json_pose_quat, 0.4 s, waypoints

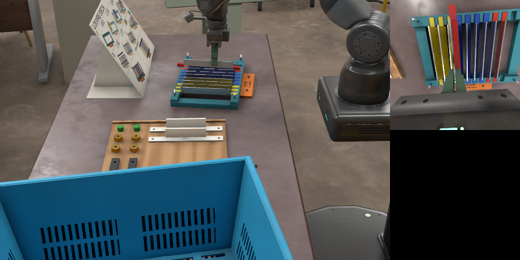R 492 -249 118, 4 0 -100, -10 -99 0, 2. Base. Camera 516 1531 951, 2 -85 -53, -100 -1 -2
{"arm": {"position": [0.492, -0.249, 0.118], "rotation": [0.001, -0.999, 0.051, -0.019], "gripper": 0.002}, "base": [0.000, 0.000, 0.000]}

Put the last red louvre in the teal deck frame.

{"arm": {"position": [0.477, -0.392, 0.104], "rotation": [0.000, -0.998, 0.062, -0.021], "gripper": 0.000}}
